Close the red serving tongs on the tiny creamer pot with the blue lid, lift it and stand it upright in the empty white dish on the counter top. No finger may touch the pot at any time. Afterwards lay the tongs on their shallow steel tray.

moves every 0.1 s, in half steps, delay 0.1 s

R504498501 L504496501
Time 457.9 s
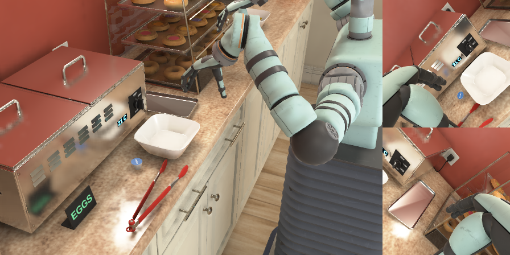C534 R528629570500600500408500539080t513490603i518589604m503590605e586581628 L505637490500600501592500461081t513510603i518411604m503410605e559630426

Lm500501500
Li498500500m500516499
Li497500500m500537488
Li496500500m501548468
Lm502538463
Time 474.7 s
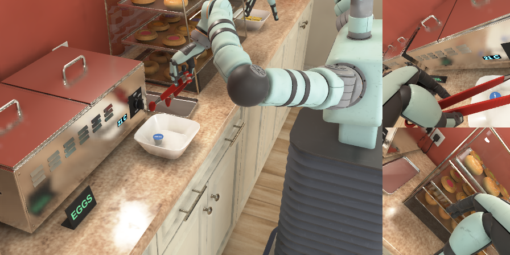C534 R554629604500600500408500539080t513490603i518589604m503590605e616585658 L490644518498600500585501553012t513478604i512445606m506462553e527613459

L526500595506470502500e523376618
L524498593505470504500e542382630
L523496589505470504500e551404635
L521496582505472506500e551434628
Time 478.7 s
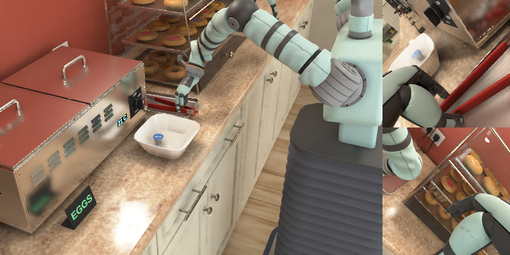C534 R554629604500600500408500539080t513490603i518589604m503590605e616585658 L487695566492600504542500591014t512479605i512444606m506462553e532605537

Lt500502500i500498500
Lt500505500i500493500m500500501
Lt500508500i500491500m500501504
Lt500506500m500500505
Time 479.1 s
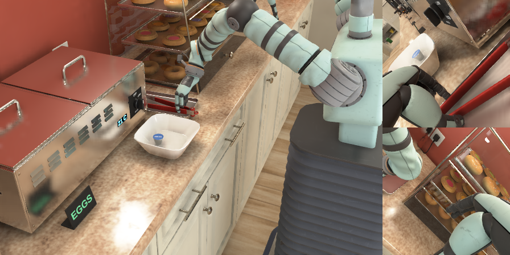C534 R554629604500600500408500539080t513490603i518589604m503590605e616585658 L487695566492600504542500591019t512482604i512439606m506462554e532605537

Li500497500m500500505
Lm500500505
hold
Lt501500500
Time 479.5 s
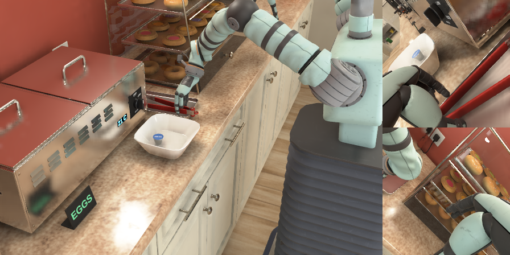C534 R554629604500600500408500539080t513490603i518589604m503590605e616585658 L487695566492600504542500591026t512487604i512434606m506463560e532605537

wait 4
L502498494
hold
L501498496
hold
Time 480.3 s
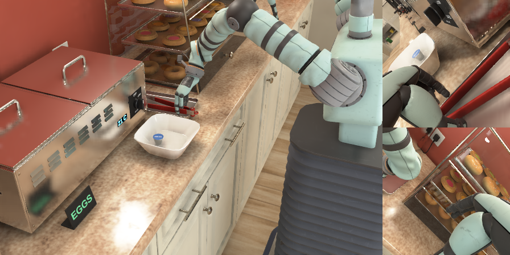C534 R554629604500600500408500539080t513490603i518589604m503590605e616585658 L487695566492600504542500591026t513487604i512434606m506463562e532604537

hold
L501486498t500502500i501498499
L502472499t500508500i501492499
L505452497t500513500i500487500
L511436497t500517500i500483500
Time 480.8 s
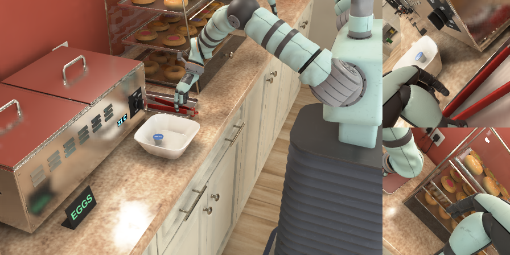C534 R554629604500600500408500539080t513490603i518589604m503590605e616585658 L487691566492600504542500591032t513491604i513430605m506463562e532603537

L525426493t500517499i500484499
L539424487i500489498
L546434485t500507499e536446484
L546448485e540454491
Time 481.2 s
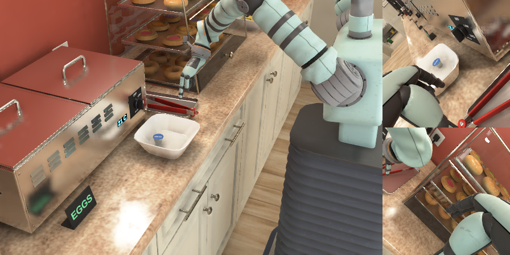C534 R554629604500600500408500539080t513490603i518589604m503590605e616585658 L493676564491600504542500591059t513509604i513412604m506463562e537591532

L537464488e531468495
L524476490e518480497
L511488493
hold
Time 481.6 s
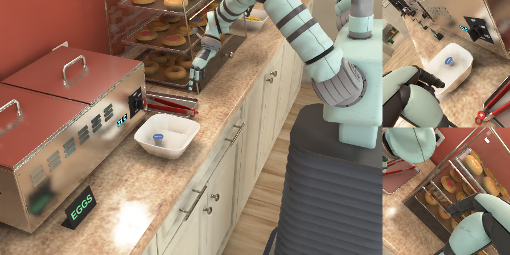C534 R554629604500600500408500539080t513490603i518589604m503590605e616585658 L500669562492600504542500591060t513511603i513413604m506463562e545582530

hold
hold
L502496499
hold
hold
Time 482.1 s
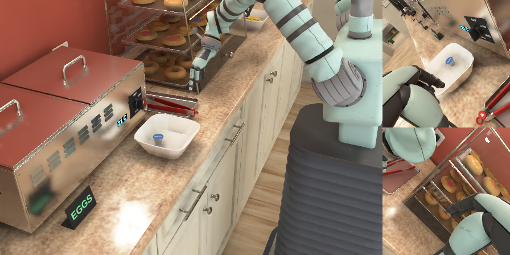C534 R554629604500600500408500539080t513490603i518589604m503590605e616585658 L500669562492600504542500591060t513511603i513413604m506463562e545582530

hold
hold
hold
hold
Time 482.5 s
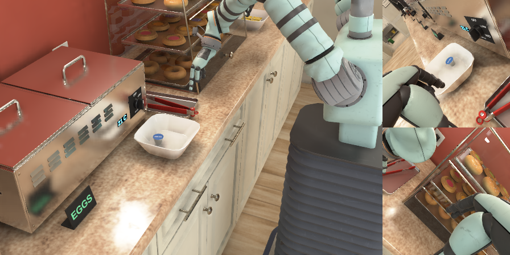C534 R554629604500600500408500539080t513490603i518589604m503590605e616585658 L500669562492600504542500591060t513511603i513413604m506463562e545582530

hold
hold
hold
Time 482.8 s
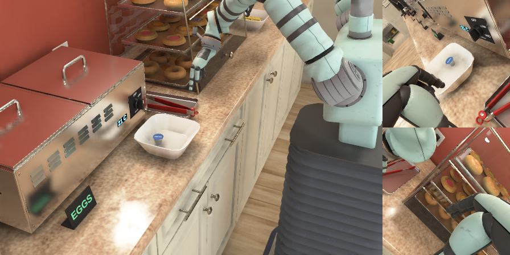C534 R554629604500600500408500539080t513490603i518589604m503590605e616585658 L500669562492600504542500591060t513511603i513413604m506463562e545582530

hold
hold
hold
hold
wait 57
done
